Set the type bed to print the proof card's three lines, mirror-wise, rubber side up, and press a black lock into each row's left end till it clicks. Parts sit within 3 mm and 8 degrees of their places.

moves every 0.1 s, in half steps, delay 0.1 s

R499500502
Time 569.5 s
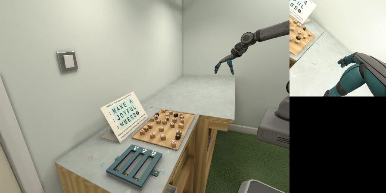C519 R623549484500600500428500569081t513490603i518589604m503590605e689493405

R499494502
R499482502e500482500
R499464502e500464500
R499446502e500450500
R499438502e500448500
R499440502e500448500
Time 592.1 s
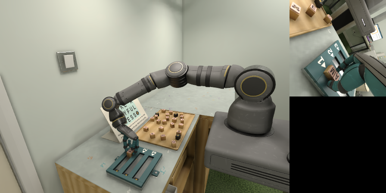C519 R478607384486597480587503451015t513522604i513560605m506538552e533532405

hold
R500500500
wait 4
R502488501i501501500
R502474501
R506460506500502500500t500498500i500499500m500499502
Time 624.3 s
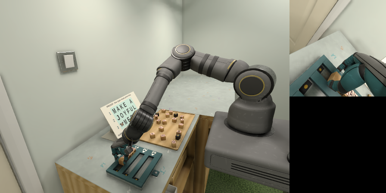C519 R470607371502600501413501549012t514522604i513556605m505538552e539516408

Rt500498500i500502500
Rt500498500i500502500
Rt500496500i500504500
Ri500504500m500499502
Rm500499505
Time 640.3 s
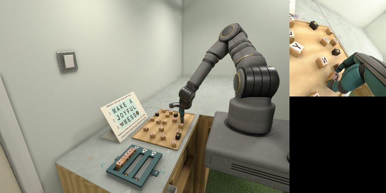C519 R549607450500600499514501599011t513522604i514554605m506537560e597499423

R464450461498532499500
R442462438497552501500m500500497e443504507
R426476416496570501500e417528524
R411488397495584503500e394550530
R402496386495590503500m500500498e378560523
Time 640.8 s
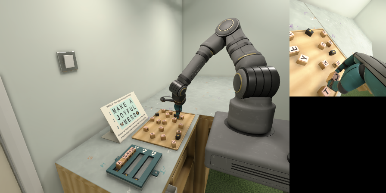C519 R540597441498600499541502591011t513522604i513554605m506537556e588495422

R400500379495594503500e375566511
R400500379495596503500e379564498
R400500379494596505500m500501498e389562486
R400500379496596505500e398558477
R400500379498596508500
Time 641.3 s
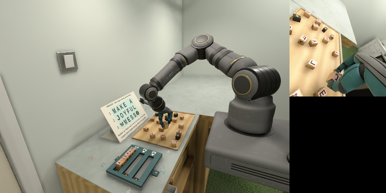C519 R516597413494600498593507536011t513522604i513554605m506538553e558511422

R399500381500596506500
R405500387500592506500
R415500398500584506500
R429500417500568506500
R446502439501552504500
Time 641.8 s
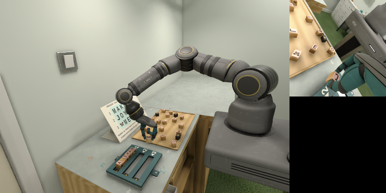C519 R495597388490599504595510469011t513522604i513554605m506538552e542520414

R464510461501534504500
R477518478501520504500
R490526491
R497530497499504502500
R500524500
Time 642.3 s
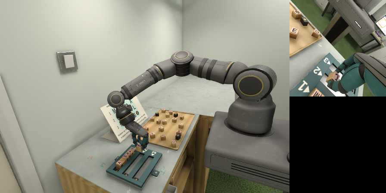C519 R489600380489599507586512451011t513522604i513554605m506538552e539523411

hold
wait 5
R501498503
hold
hold
hold
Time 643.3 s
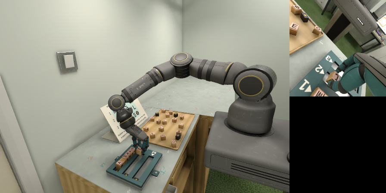C519 R489603381489599506586513450011t513522604i513554605m506538552e539524411

R504504501505504504500
R506508502508506507500
R505512504509506505500
R503512503
R504508501
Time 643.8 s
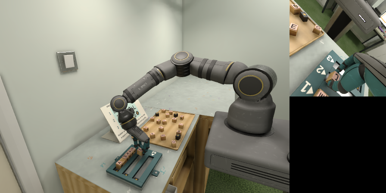C519 R489604381487599511584517448011t513522604i513554605m506538552e539523411

R504506501t500511497
R504504501499500497500
R501504503496500492500
R498504506492500487500
R496504507489500482500
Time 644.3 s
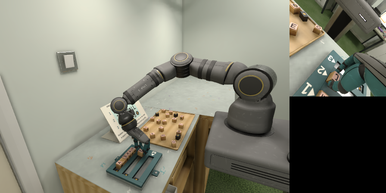C519 R490606381491599509584513448011t512523604i513554605m506538552e538525411

R498502508
R498502506496500492500t500508498i501492498
R501502504499500497500t500502499i500497499
Rt500499500i500501500
Rt500498500
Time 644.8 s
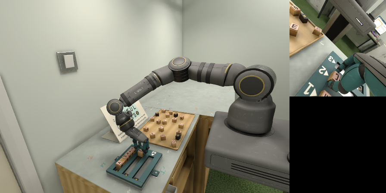C519 R490606382497600505585505447012t512522604i512556605m506538552e537528410

Rt500498500i500501500
Rt500497500i500502500
Rt500496500i500504500
Rm500500501
Rt501498500m500499504
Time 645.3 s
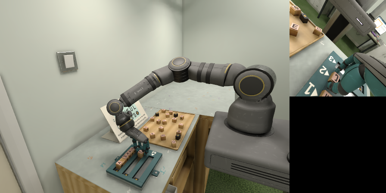C519 R490606382497600505585506447018t512519604i512559605m506538552e537528410

Ri500502500m500498506
Rm500498506
R501488503m500500505
R501474503m500500504
R503462503500494500500
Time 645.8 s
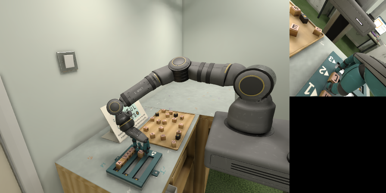C519 R490606382497600505585506447019t513517604i512562605m506536560e537528410

R507458504498488499500
R517460507496472501500
R527468513494454500500
R540480519491434501500e517482514
R547492523489420501500e518486516
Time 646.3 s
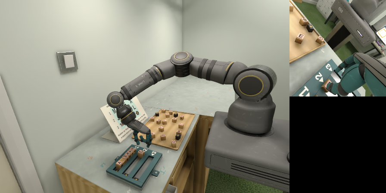C519 R493598384496600502593505465019t513517604i512562605m506536562e539523411

R552496527488410498500
R554498529489404496500
R554498527489402495500
R554500527490402493500
R552500527490402491500
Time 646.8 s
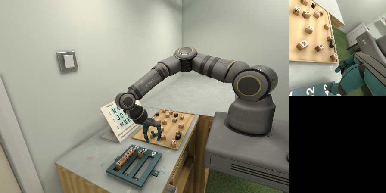C519 R504597389499600491595504532019t513517604i512562605m506536562e544518414

R552500527491402489500e532474518
R553498525492402487500e533474516
R553500525493404487500e535472515
R550504522495408488500e536470513
R547510519497416489500
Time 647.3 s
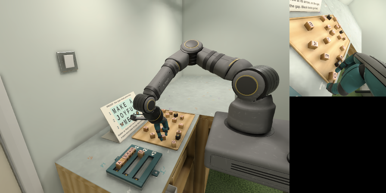C519 R517597395516598491543501590019t513517604i512562605m506536562e552511418

R541516517499428489500
R534520513500442492500
R522520509500460494500
R513518506499474496500
R508512502
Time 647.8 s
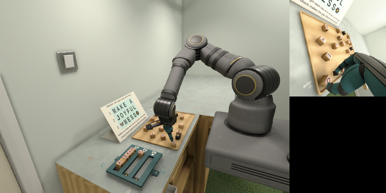C519 R524601397524597499504500600019t513517604i512562605m506536562e555507419

hold
R502502501
hold
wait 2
R504516501500502500500
R508534502500504500500t500502501i500497500e489526507
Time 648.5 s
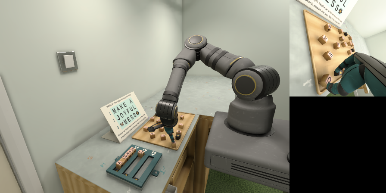C519 R525602398525597499501500600019t513517604i512562605m506536562e555508419

R510542503t500504501i500495500
R510536503i500495500
R506522502t500505500i500495500
R504512499499502502500t500506500i500495500
R500504500i501495500
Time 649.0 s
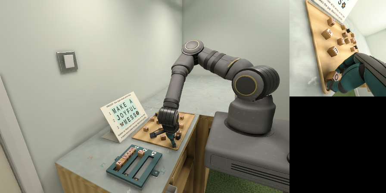C519 R526609398525597499502500600012t513522605i512557605m506536562e553512420

R500500500t500503499i501496499
R499492502500500500500t500506498i501492498m500500499
R499482502t501510496i502489496m500500497
R500464500500502500500t501511497
R496452499500506500500t501512497i501489497m500500497
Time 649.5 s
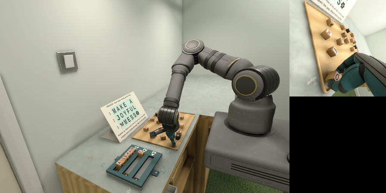C519 R526608398524597499503500600010t513523604i513555605m506536560e553512420

R489446496500518500500i501489497m500500497
R478450491498534499500e501492496
R463462484496556499500m500500497e484512497
R451476476496574501500e470530495
R442488471495588503500e461538490
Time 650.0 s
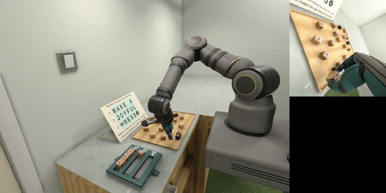C519 R521598395522597490532502595010t513523604i513555605m506536555e553510419

R436494470495596503500m500501498e459544489
R437498468494600505500e463544491
R437500468496602505500
R437500466496602505500
R435500465498602506500
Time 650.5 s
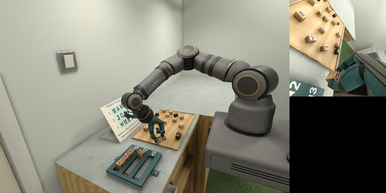C519 R508597388508597477584506554010t513523604i513555605m506537554e547517417

R435500465498602506500
R437500466500600508500
R441498467500594508500
R447498469500586506500
R456498474501572504500
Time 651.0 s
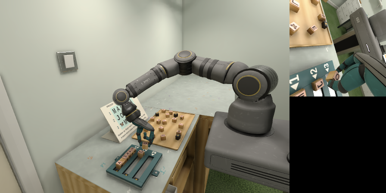C519 R492597380484597480597511476010t513523604i513555605m506537554e543522416

R464502480499556504500
R477508487499536502500
R488518492499520502500
R495528496
R500532500499504502500
